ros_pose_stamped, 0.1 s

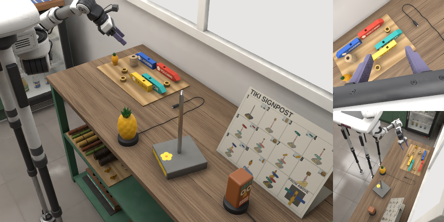R 638 -17 304, 58 -27 -77, -41 -91 1, 68. Base. Camera -101 -1319 1035, 48 63 -61, 80 -60 1
pose: {position: {x: 0.6384, y: -0.0171, z: 0.3044}, orientation: {x: 0.920, y: -0.197, z: 0.330, w: 0.076}}
gripper: {position: 0.0676}
base: {forward: 0.0000, left: 0.0000, turn_left: 0.000}

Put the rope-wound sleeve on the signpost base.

pose: {position: {x: 0.6619, y: 0.0087, z: 0.2763}, orientation: {x: 0.929, y: -0.125, z: 0.344, w: 0.049}}
